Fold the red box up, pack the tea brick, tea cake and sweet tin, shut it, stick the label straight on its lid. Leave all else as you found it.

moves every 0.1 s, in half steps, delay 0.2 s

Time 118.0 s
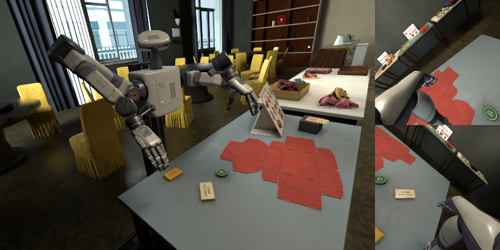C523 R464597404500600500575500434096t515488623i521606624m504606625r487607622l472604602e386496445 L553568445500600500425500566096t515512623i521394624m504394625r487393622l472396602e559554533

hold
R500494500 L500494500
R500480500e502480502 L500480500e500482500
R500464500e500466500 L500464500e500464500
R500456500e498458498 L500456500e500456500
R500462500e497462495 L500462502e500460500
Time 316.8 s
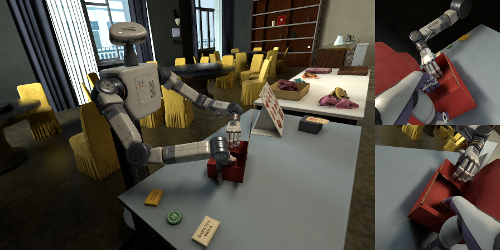C523 R532641431500600495541504591096t515488623i521606624m504607625r487607622l472603603e446599419 L550632480492595469527532591061t515491624i521416625m504415625r488415622l472413609e519598583

hold
Li500499500
Lm501501500
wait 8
Rm499495502
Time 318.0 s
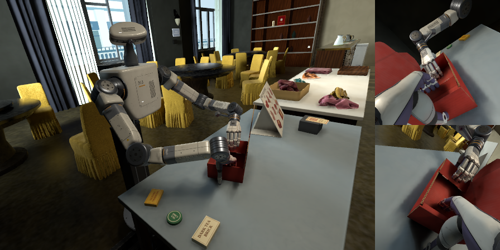C523 R532641431500600495541504591096t515488623i521606624m504607625r487607622l472603603e446599419 L550632480492595469527532591060t515491624i521415625m504416625r488415622l472413609e519598583

hold
Lm500500501
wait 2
Rm500495503 Lm500501500
hold
Rm500495504
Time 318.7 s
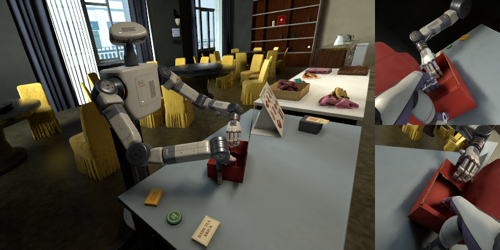C523 R532641431500600495541504591096t515488623i521606624m504606625r487607622l472603603e446599419 L550632480492595469527532591061t515491624i521415625m504415626r488415622l472413609e519598583

Lm500501499
hold
hold
Rm500496503
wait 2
L507512497506500499500t500490500i500510500r500509500l500509500
L509520497511500498500t500488500i500512500m500500501r500512500l500511500
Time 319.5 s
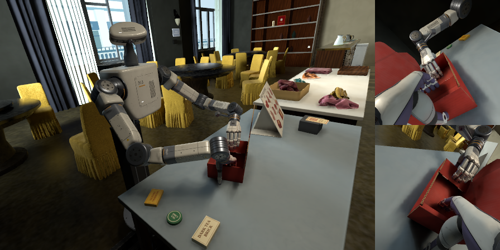C523 R532641431500600495541504591096t515488623i521606624m504606625r487607622l472603603e446599419 L550632480492595469527531591061t515491624i521415625m504415625r488415622l472413609e519598583

L511518496513500498500t500498500i501500500r500508500l500506499
L511514496511500498500t501494500i500499500m500502500r500499500l500499499
L513512496511500498500
L515512497513500496500t500493499i500504499m500504499r500502499l500501500
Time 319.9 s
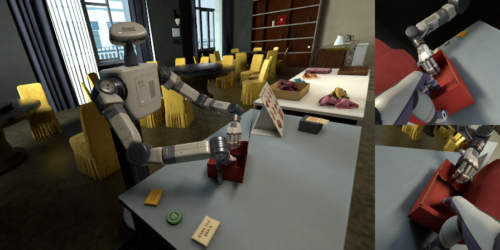C523 R532641431500600495541504591096t515488623i521606624m504606625r487607622l472603603e446599419 L550634480494597476527525593054t515487624i521420625m504415626r488423622l472422609e520597582

L515510495513500496500m500504499r500502499
L515510497511500498500t499495499i500505500m500504500l500503500
L517510497508498499500m500503500r500501500l500502500
L517512497509498497500t499495500i499504500l500502500
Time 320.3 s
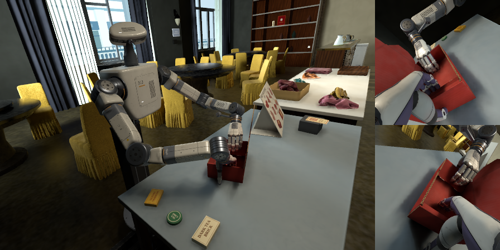C523 R532641431500600495541504591096t515488623i521606624m504607625r487607622l472603603e446599419 L552635480497599484528516595047t516482624i521421625m504420625r488422621l472422609e522595579

L514514499509500497500i500504500m500503500r500502500l500502500
Rm501495502 L512512500506500499500t500496500i500504500r500502500l500502500
L510512500506500499500t500496500i500505500m500504500r500501500l500502500
L508512501t500496500i499505500m500504500l500503500
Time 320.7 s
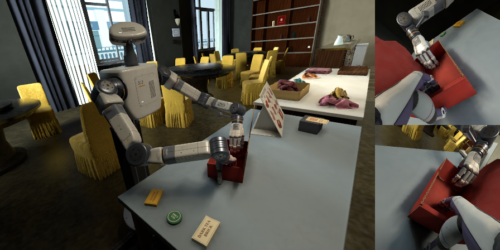C523 R532641431500600495541504591096t515488623i521606624m504607625r487607622l472603603e446599419 L554637480498599490528510595040t515479624i521424625m504422625r488423621l472425609e523594577

Lt500496499
L504506499502500500500t500494499i500505499m500503500l500503500
Rm500495503 Lt501493499i500506499m500503500l500503500
Lt501493499m500504500r500501500
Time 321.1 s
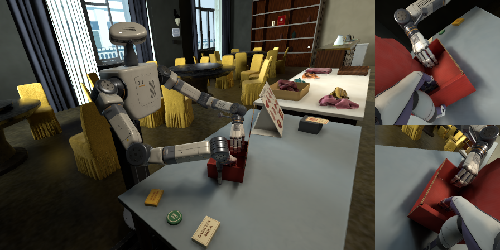C523 R532641431500600495541504591096t515488623i521606624m504607625r487607622l472603603e446599419 L555638481499600492528508596033t515475624i521427626m504426625r488424621l472428609e524594576

Lt501492498i500506499m500504499l500502500
Lt501490498i500506499m500504499l501502500
L505506497t501489497i500506499r500501500
L504506499502500500500t501488497i500506499
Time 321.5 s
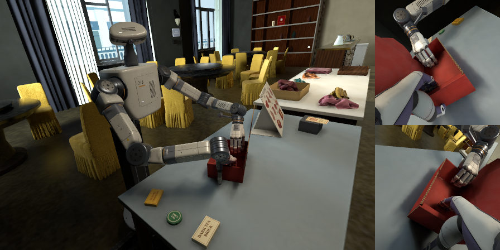C523 R532641431500600495541504591096t515488623i521606624m504606625r487607622l472603603e446599419 L555638481499600492528508596028t515473624i521431625m504429625r488425621l472431609e524593576

L503506496t501487497i500506499m500503500r500501500l500501500
Lt500487497i500506499r500502500l500501500
L503506496t501486496i499507498m500504499l500502500
L503508496502500500500t501484495i499508498m500504499r500502500
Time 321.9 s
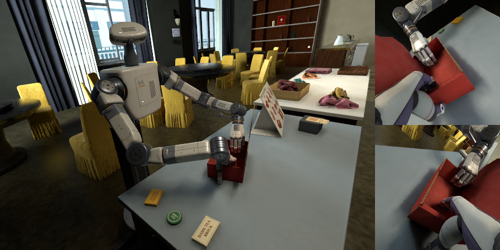C523 R532641431500600495541504591096t515488623i521606624m504606625r487607622l472603603e446599419 L555638482499600493528507596023t515470623i521434625m504432625r488426621l473433609e524593576

Rm500496504 L502508498t501483495m500505499r500502500l500502500
L504508499502500500500t501482495i500509498r500502500
L504510499504500501500t502481494i500510497r500502500l500501500
L504510499t502480494i500511497m500506498r500502500
L504510501t502479493i499512497m500507498r500502500
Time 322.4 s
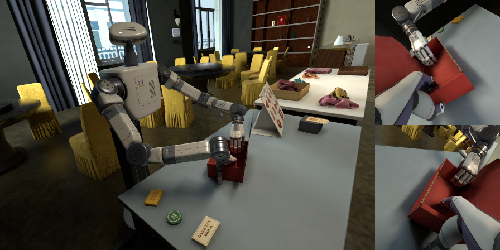C523 R532641431500600495541504591096t515488623i521606624m504606626r487607622l472603603e446599419 L555638482500600494528506596021t515469623i521434625m504432625r488429621l473434609e524593576

Rm500496502 L506510503
Lt502478492i499514497m500508498r500503500
L506512503502500500500t502477491i500515496
hold
Lt503475490i500516495m501509497r500504499l500502500
hold
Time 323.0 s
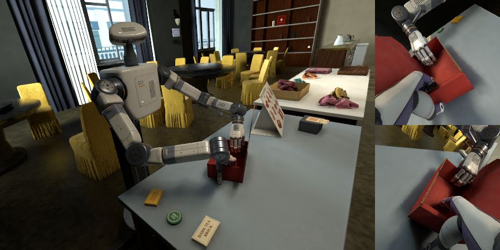C523 R532641431500600495541504591096t515488623i521606624m504607625r487607622l472603603e446599419 L555638482500600495528505596020t515468623i521433625m504432625r488431622l473434609e524593576

Rm500495502 Lt503473489i499517494m500510496
hold
Lt503472488i499517494l500503500
Lt503470487i499519494m501511497r500504499
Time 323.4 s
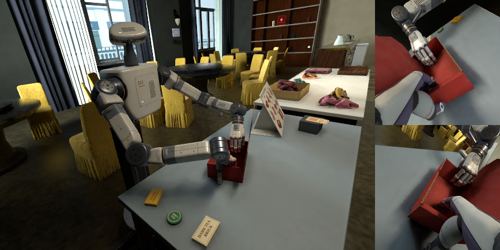C523 R532641431500600495541504591096t515488623i521606624m504607625r487607622l472603603e446599419 L556638482500600495528505596020t515468623i521434625m504432625r488432621l472434609e524593576

Rm500495503 Lt503470487
Lt503469486m501510497l500503499
Lt503468485i500518494m500510497r500503500l500504499
Lt504468485i500517494m500509497
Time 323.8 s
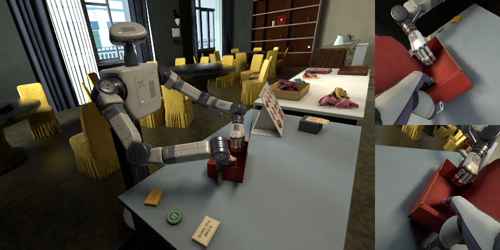C523 R532641431500600495541504591096t515488623i521606624m504606625r487607622l472603603e446599419 L556638483500600495528505596012t515465623i520438624m504436624r488435621l472436609e524593576

Rm500496504 Lt504468484i500516494m500508498r500503500l500501500
Li499516494m500508498r500503499l501502500
Lm500508497r500503499
Rm501497503 Ll500502500
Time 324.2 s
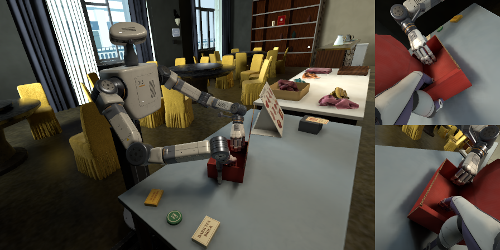C523 R532641432500600495541505591096t515488623i521606624m504605625r487607622l472603603e446599419 L556639484500600496528504596004t515460622i522442624m504440624r488438621l472437609e524593577

hold
Ll500502500
hold
Rm500497502
hold
Rm500498502
Li499514494l500503499
hold
hold
hold
hold
hold
hold
Rm501498502
hold
hold
Rm500499502 Lt504470484m501508496
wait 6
L500510498492502490500t503473487i500512495r500501500
L500510502484506479500t501481492i500508497m500505497r500500501
